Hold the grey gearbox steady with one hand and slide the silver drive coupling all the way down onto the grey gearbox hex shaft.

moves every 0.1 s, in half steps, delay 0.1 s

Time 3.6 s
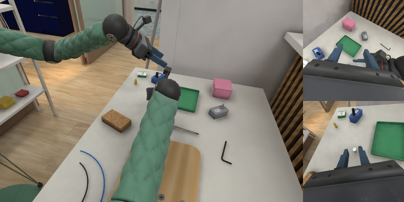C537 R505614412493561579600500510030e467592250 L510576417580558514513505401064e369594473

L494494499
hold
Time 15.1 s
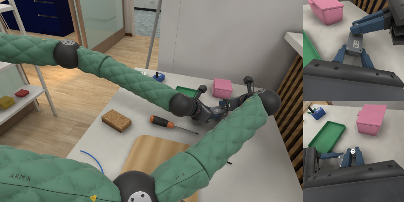C537 R578619408478561576596500528013e485598295 L569629400580548535540500409044e409576428

R496504501498500500519 L496496501500500500518
R496502501 L494498499
R496500501
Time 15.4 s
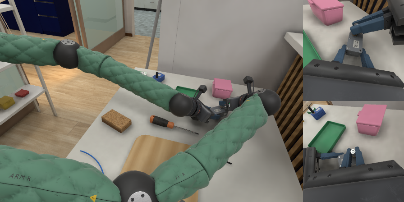C537 R578619408478561576596500528013e485598295 L569629400580548535540500409044e409576428

L496494499
R496490499
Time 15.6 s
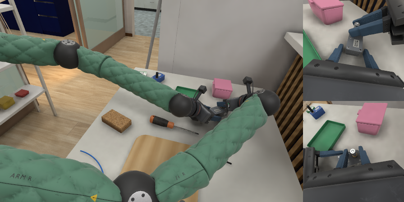C537 R578621408478562575596500528032e485598295 L569630400580548535540500409062e409576428

R497490497 L494492500
R499486489 L486490497
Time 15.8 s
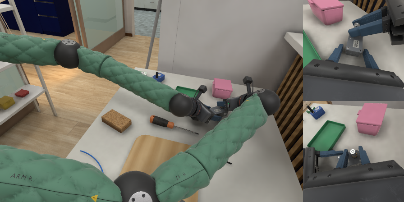C537 R578620408478562575596500528032e485598295 L569629400580548535540500409062e409576428

R502480482 L477484492
R505470470 L466476487
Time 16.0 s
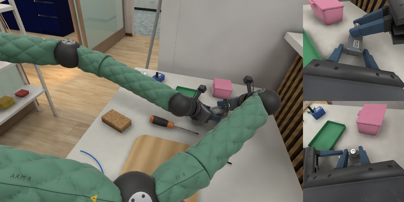C537 R578619407478562575596500528032e485598294 L568628400580548535540500409062e409576429

R507460463 L458468485
R512446453 L450456479
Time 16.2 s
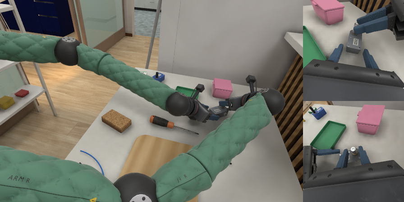C537 R579617404478562575596500528032e485596292 L565626398580548535540500409062e408574433

R513436450 L444446476
R510434453 L446442476
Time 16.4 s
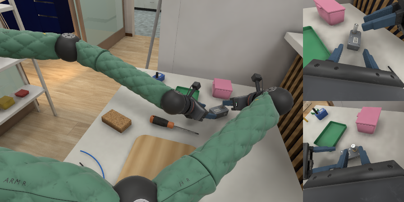C537 R580612399478562575596500528032e486594289 L560622396580548535540500409062e406572439

R509438455 L452444479
R506454468 L466460487
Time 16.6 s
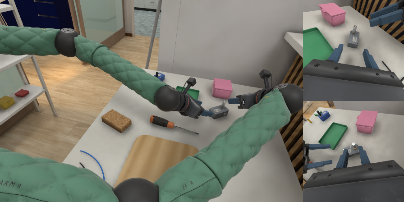C537 R582604394478562575596500528032e487591286 L554616393580548535540500408062e405569444

R505466479 L477470492
R500482492 L487484495
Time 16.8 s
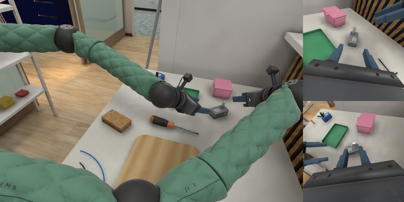C537 R583599390478562575596500528032e487588285 L550611392580548535540500408062e404566447

hold
hold
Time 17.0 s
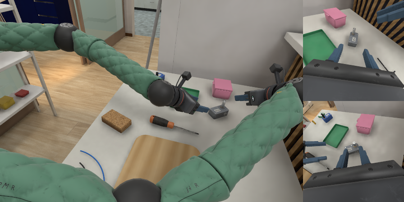C537 R583598389478562575596500528032e487587284 L549610391580548535540500409062e404566447

hold
hold
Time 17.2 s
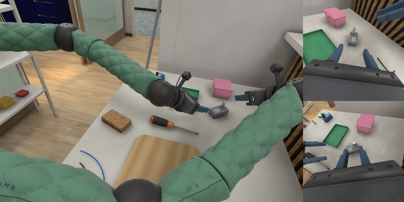C537 R583598389478562575596500528032e487587284 L549610391580548535540500409062e404566447

hold
hold
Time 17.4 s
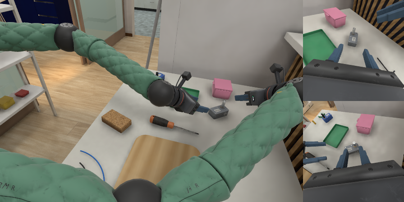C537 R583598389478562575596500528032e487587284 L549610391580548535540500409062e404565447

R496494501 L496496501
hold
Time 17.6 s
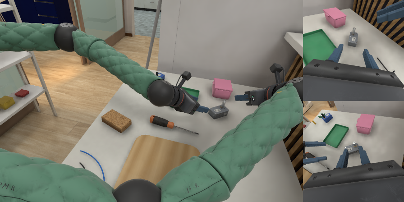C537 R583598389478562575596500528032e487587284 L549610391580548535540500409062e404565447

hold
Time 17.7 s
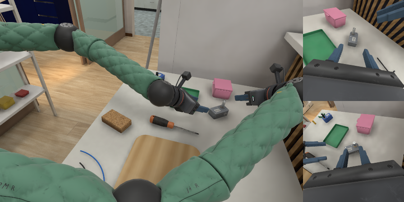C537 R583598389478562575596500528032e487587284 L549610391580548535540500409062e404565447

R496496499 L498496501
done
